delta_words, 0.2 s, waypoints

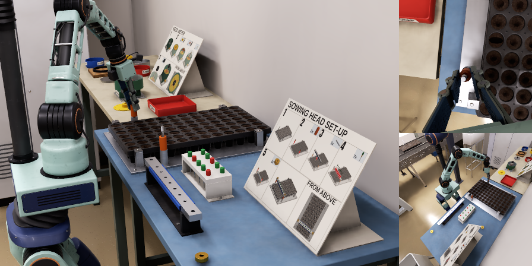R -277 665 2207, 20 96 18, 66 0 -75, 23. Base. Camera 1656, -1 34 94, 100 4 0

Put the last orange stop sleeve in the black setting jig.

R down 5 tipaway 0 close 23 B500501500
